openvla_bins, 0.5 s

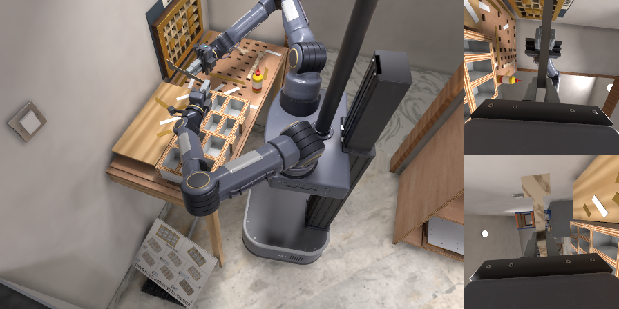R -164 -315 1194, -58 68 -45, 1 56 83, 17. L -94 -258 1154, 27 -80 54, -1 -56 -83, 17. Base. Camera 1879, -2 -56 -83

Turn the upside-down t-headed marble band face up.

128 128 128 128 128 128 0 128 128 128 128 128 128 92 128 128 128
